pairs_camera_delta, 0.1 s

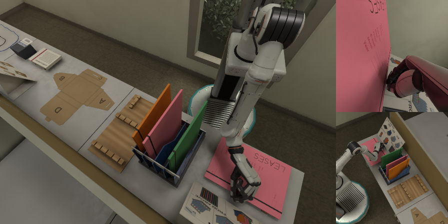R 300 371 729, -37 91 19, 76 41 -51, 0, tips 21 59 176, 33 73 178, 9 73 178, -14 59 85, -31 57 78. Base. Camera 874, -5 -50 -86

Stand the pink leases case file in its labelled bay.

position x=+13 y=-18 z=+11 rotation rx=+0.1 ry=+0.0 rz=+0.1 grip=+1 thumb thumb_x=+0 thumb_y=+1 thumb_z=-1 index index_x=+0 index_y=-2 index_z=-1 middle middle_x=+0 middle_y=-2 middle_z=-1 ring ring_x=+0 ring_y=+0 ring_z=+0 little little_x=+0 little_y=+0 little_z=-1
